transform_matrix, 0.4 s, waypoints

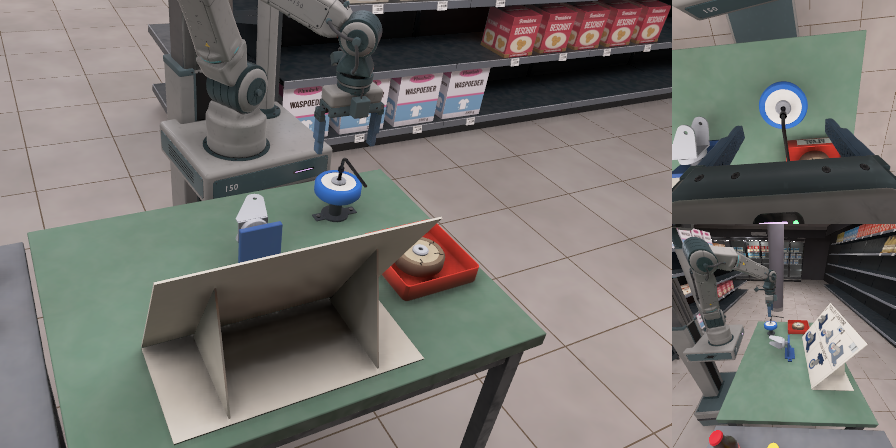R 414 66 179, -1 0 -100, 11 99 -1, 110. Base. Camera 1297 -613 773, -64 50 -58, 55 83 10
matrix: -0.994 0.110 -0.012 0.414 0.111 0.994 -0.005 0.066 0.012 -0.006 -1.000 0.179; gripper: 0.110
base: 0.000 0.000 0.000

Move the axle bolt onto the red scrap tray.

matrix: -0.994 0.078 -0.074 0.416 0.078 0.997 0.005 0.065 0.074 0.000 -0.997 0.158; gripper: 0.070
